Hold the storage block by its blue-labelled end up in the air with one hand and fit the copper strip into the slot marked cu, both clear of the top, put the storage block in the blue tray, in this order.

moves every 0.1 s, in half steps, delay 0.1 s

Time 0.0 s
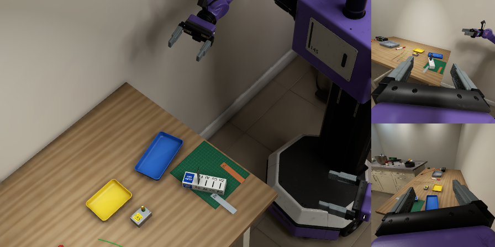C554 R481811544451507413414481547094e545833663 L578827424409507540540504591094e696820451

hold
L494504503
L486510508499500497496
L467524518498498492500
L445540529494496485496
L421556543493494480500
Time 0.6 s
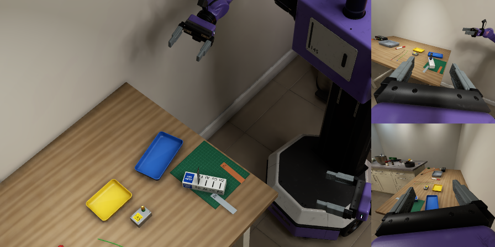C554 R482811544451507413414481547094e545833663 L576829425409508540540503591090e695819450

L406568553491492475496
L397574557491492472500
L394578558491492472496
L394580558491492472500
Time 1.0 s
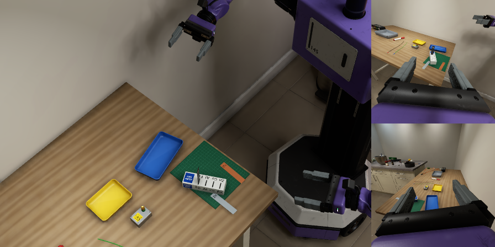C554 R482811544451507413414481547094e545833663 L558841434410524536537502593078e683807440

L394582558489490471496
L396582559489490471500
L396582559489490471496
L398582560489490471500
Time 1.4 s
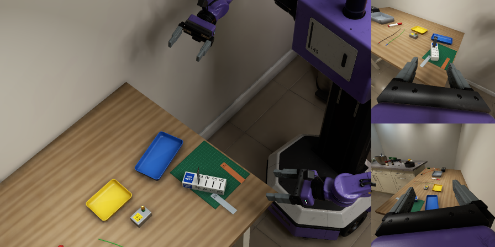C554 R481811544451507413414481547094e545833663 L543853443413539530534502594074e667797434

L397580561489490471497
L402574557489490471500
L411568553490490474500
L429552541491492479500
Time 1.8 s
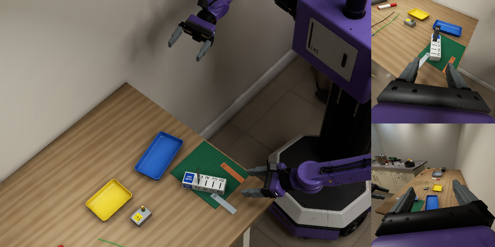C554 R481811544451507413414481547094e545833663 L523868454421557522528502596067e632789435

L451538530494494485500
L471520516
hold
L497502501498498499500
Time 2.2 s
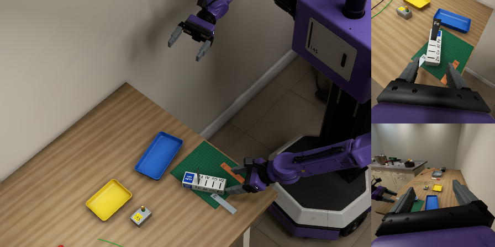C554 R481811544451507413414481547094e545833663 L515874459426564518526503597067e621787439

L500500500
hold
hold
hold
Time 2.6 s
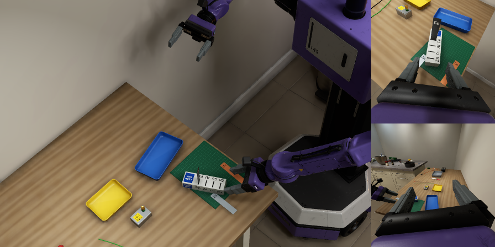C554 R481811544451507413414481547094e545833663 L514875459426565517525503597067e620786439

hold
L495508502500500500497
L489516503500500500494
L476532505
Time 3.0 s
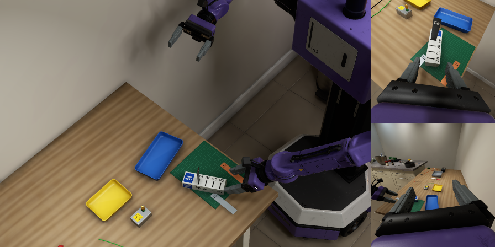C554 R482811544451507413414481547094e545833663 L514875459426565517525503597061e620787439

L468542507502500501496
L466546508
L470540508
L478526506
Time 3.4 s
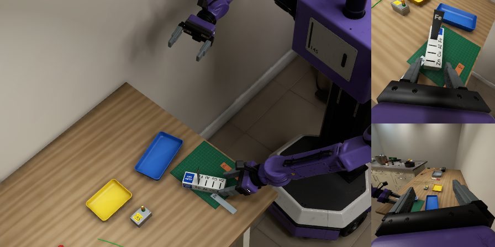C554 R481811544451507413414481547094e545833663 L508883461426564518525502597057e614795440

L486514504
hold
hold
hold
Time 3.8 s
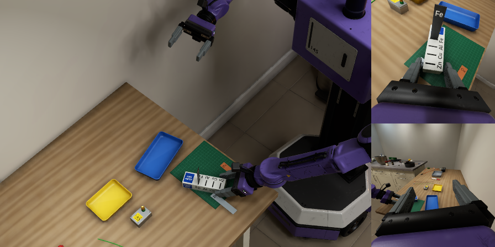C554 R481811544451507413414481547094e545833663 L506885461425564518525503597057e612797441

L500500500500500500460
L500500500500500500460
L500500500500500500460
L500500500500500500490
L500500500500500500490
L500500500500500500490
hold
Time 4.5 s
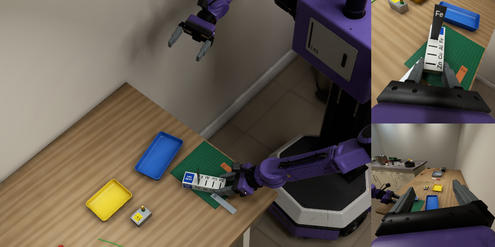C554 R481811544451507413414481547094e545833663 L506885461425564518525503597045e612797441

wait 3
L500492500
L499482502500504500500
L498472503500512500500
L496464507499522502500
L495470509500536500500
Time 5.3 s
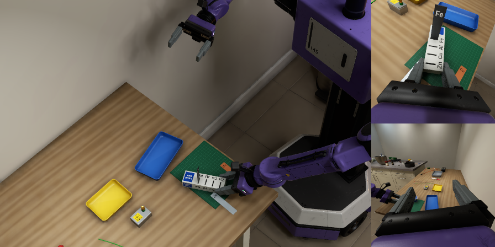C554 R481811544451507413414481547094e545833663 L506882461427565521529502596045e612794442

L494478510502548501500e493514501
L491488511503556499500
L493496512503558499500
L494502510503556499500
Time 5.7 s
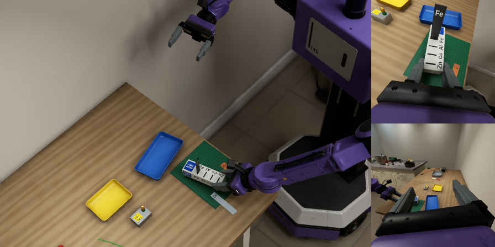C554 R481811544451507413414481547094e545833663 L505879463436565541555501583045e609797443

L497506510503550502500
L495514509503540502500
L497520505502528501500
L498526503
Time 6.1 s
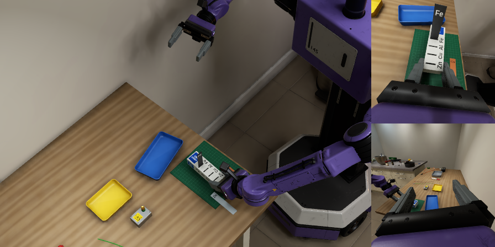C554 R481811544451507413414481547094e545833663 L504880465450565558576500566045e604803445

L501522503502506501500
L501516503
hold
L500502500
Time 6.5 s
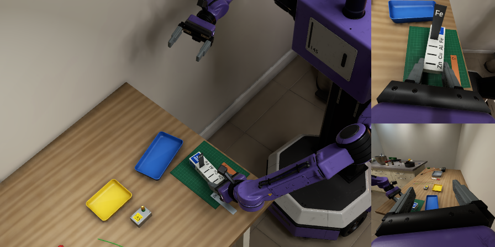C554 R481811544451507413414481547094e545833663 L504884465454565561580500560045e601808448

hold
hold
hold
R499508493503498499500 L500500500500500500521
R501518482505492498497
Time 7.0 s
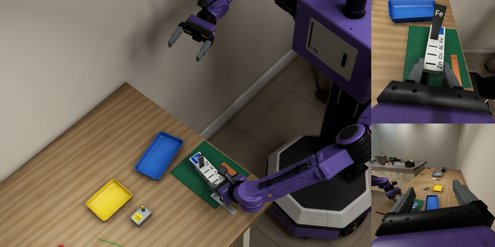C554 R481811544451507413414481547094e545833663 L504885465454564561580500560045e601809448

R500538463513486498500 L504496497
R499556444518478496497 L506492494
R498576426525470496500 L510482487
R501588416529464493496 L514472483500500500496
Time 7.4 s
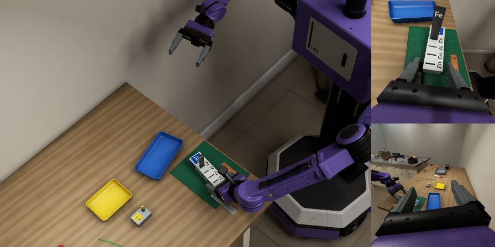C554 R481816539457513411411479540088e539827663 L504884465454564561580500560066e601808447

R502588419529464493500 L523468483500498500500
R502584428526466494500 L529470484
R500580434526466494496e423414425 L539476488502496501492
R500584431528464495500e425444412 L551482492502494501500
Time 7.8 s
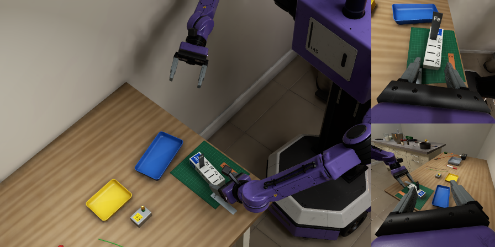C554 R481833524480531407403478514080e520803651 L508879462453564561579500561054e607802443

R503590426528460495497e427474402 L560490499502492501490
R506592423527456492500e429494389 L564498508503490502500
R507592426527456492496 L565506516503490502493
R507590430525454491500 L559512522503490502500
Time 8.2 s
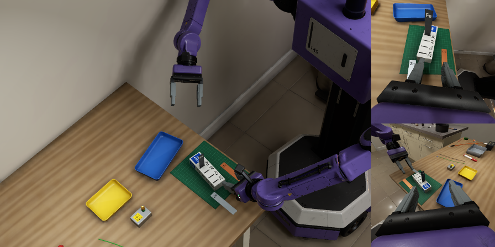C554 R482846513499545411402481491077e511800638 L517877462450563559576500565044e615798439

R505590434525454491497 L546512524502492501497
R505588438525454491500 L532510520
R502582444525456491497 L519508515502498501500
R501574450523458492500
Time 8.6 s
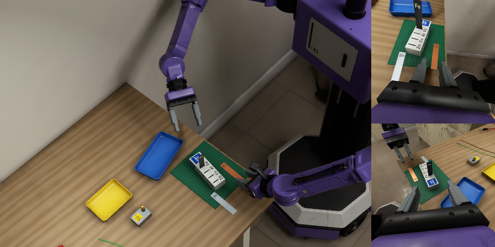C554 R483862501526557422408490462070e502803616 L526879465446562557573500569034e624796436

R500560459517466494500 L503502502
R500542470512476495500
R500526484508486498500
hold
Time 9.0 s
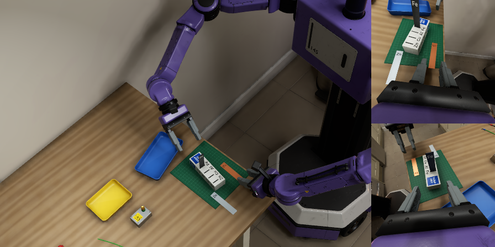C554 R483874493545564438419500441067e501810593 L527880466446561557572500569034e625797435

hold
R500500500500500500500
R500500500
hold
hold
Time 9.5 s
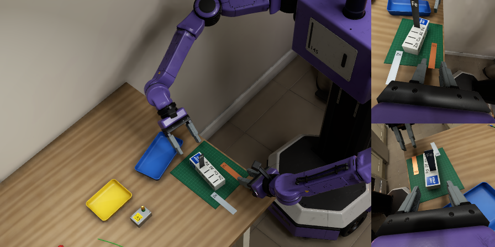C554 R483875493547565439420501439067e501810591 L527880466446561557573500569034e625797435

hold
L498506503
L493512508500500500497
L488524514
L484530516
L485530515
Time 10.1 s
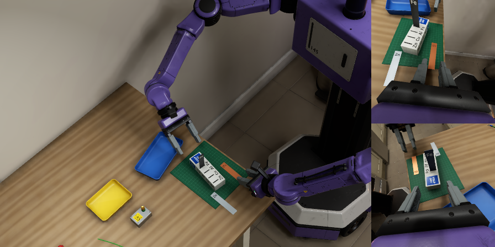C554 R483875493547565439420501439067e501810591 L525882468446561557573500569031e622799436

L490526510
L494516506
L499510502
hold
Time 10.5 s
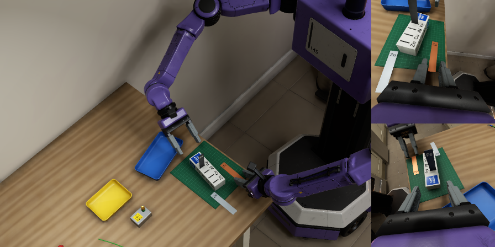C554 R483875493547565439420501439067e501810591 L524886469446561557573500569031e620801436

hold
L500502500500500500469
hold
L500502500
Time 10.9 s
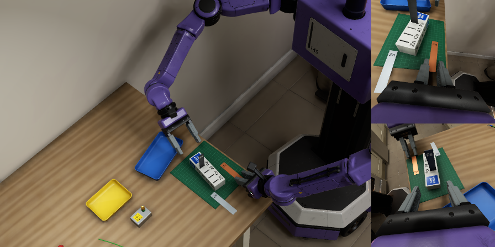C554 R483875493547565439420501439067e501810591 L524887469446561557573500569019e620802436

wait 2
L503502499
L505502496
L510502490
L515502485
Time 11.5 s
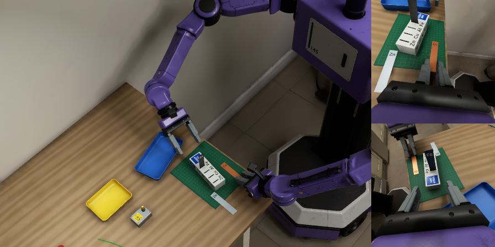C554 R483875493547565439420501439067e501810591 L524887469446561557573500569019e621802436

L513502485
L510500487
hold
L502500497500500500515
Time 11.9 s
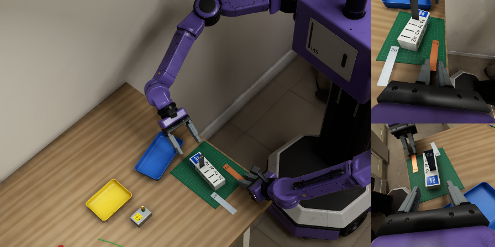C554 R483875493547565439420501439067e501810591 L526887467446561557573500569019e622802435

hold
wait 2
L502496501
L504488497e511494497
R500500500 L506478494e514488496
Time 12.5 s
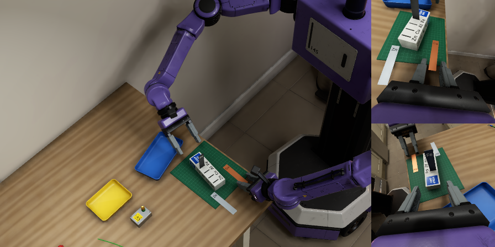C554 R483875493547565439420501439067e501810591 L526887467446561557573500569034e623801435

L506480494e514490496
hold
hold
hold
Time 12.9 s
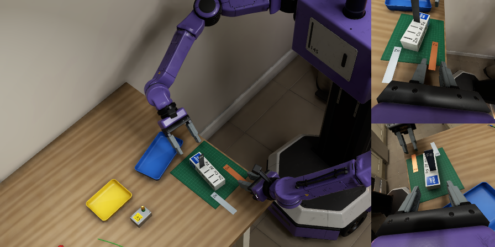C554 R483875493547565439420501439067e501810591 L527884466446561557573500569034e625800435

hold
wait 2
R505506496500500500497 L499502502
R508516491500500500494 L495506504500502500497
R517532482 L494512506
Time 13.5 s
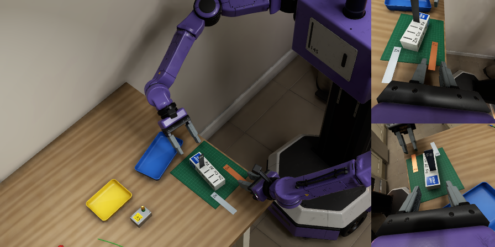C554 R483876492547565439420501439061e502810591 L527884466446561558573500569034e624800435

R521542475500500500497 L494514506
R522542473 L496514503
R521536475 L499510502
R514524483500502500500 L500508500
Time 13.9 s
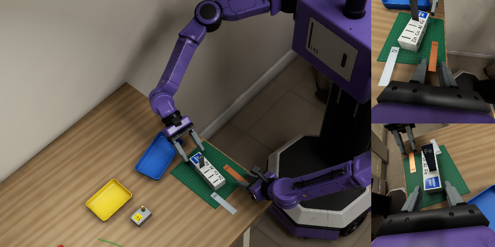C554 R486882488547565440421501439058e502814588 L526886467446561558573500568031e623802435

R510514490
L500502500
R501502498
hold
R500500500500500500460 L502500501500500500469
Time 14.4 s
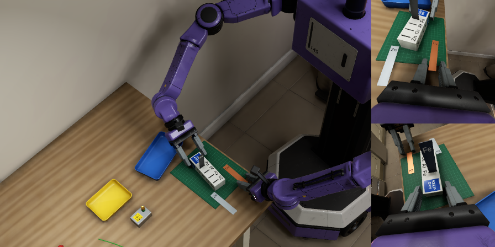C554 R488884487546565439420501440058e503816586 L526887467446561558573500568031e623803435

R500500500500500500460
R500500500500500500460
R500500500500500500490
R500500500500500500490
R500500500500500500490
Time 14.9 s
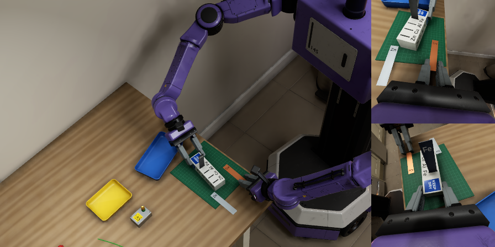C554 R488884486546565439420501440045e503816586 L526887467446561558573500568019e623802435

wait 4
R500494500 L500490500
R500486500 L501478498496504503500
R500470500 L506460494489510508500
R503456499 L512444491482516515500
R511448497498496499500 L521432487471526523500
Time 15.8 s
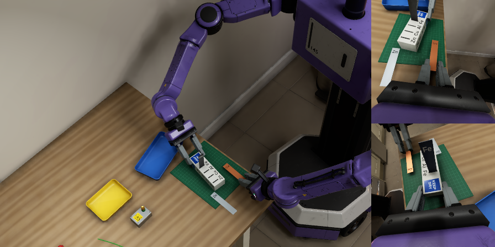C554 R488883486546565440420501440045e503815586 L526884467446562558575502567019e623800435

R521448491498492499500 L525426484465534531500
R529456484498486499500 L526432482461538533500
R531468481498484499500e504482477 L523442483465536531500e530478496
R529480482498486499500 L517458486471528523500e534484496
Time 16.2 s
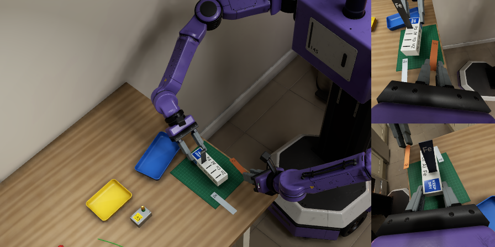C554 R491874485549565442423501436045e503810585 L531871464446564555583530547019e633791434

R520490488498490499500 L512472491480520516500
R513494493
L503494499
hold
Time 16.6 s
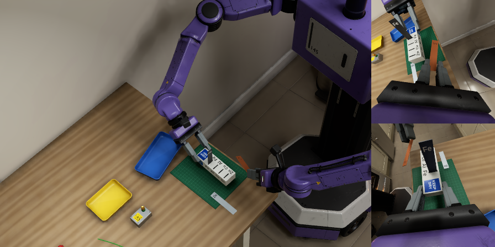C554 R495872483552565445427501431045e503809583 L533867462446565553584542533019e636790434

L500498500500500500500
hold
hold
R502496501 L503494499495504504500
R504496500498498499500 L505486496491510509500
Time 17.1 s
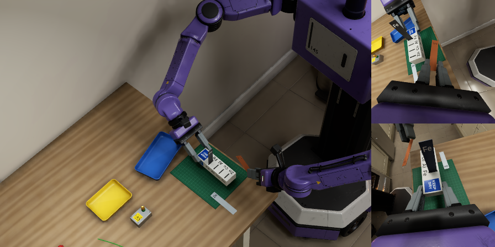C554 R495872483552565445427501431045e503809583 L533866462446565553584542533019e636790434

R509494496498496499500 L509472491479522518500
R514494492498494499500 L516458488468532524500
R520492488498492499500 L519446486457544531500
R523490488498490499500 L522442485452550537500
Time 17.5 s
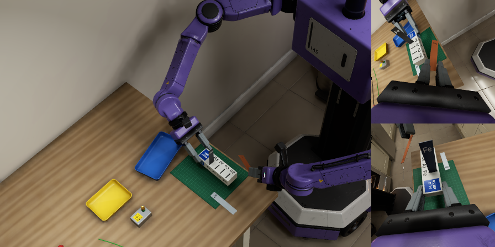C554 R496872482554565446429500430045e503809582 L534862460446567552582555515019e640788434

R523490488498490499500 L519440486448554540500
R522490489498490499500 L519442486446556539500
R523490488498490499500 L515444485447556537500
R523490488498490499500 L513448489448558535500
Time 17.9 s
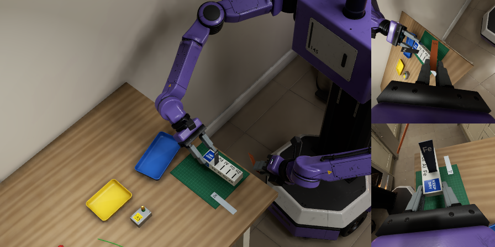C554 R500871480557565449433500426045e504808579 L537853458446569548568569477019e646786434

R523490488498490499500 L510452490448558535500
R523490488498488499500 L509454491446558534500e521502500
R523490488498488499500 L507458492446558534500e514506499
R523490488499490497500 L503460495447560532500e510506499
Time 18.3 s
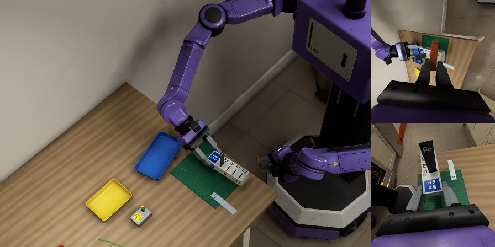C554 R504869477560564453439500421045e506808575 L539843456447573543533565431019e651786434

R523492488499490497500 L500464496447560532500
R521492487499490497500 L499468497448560531500
R523492488498490499500 L496472500447562530500
R523490488498490499500 L494476503448560528500
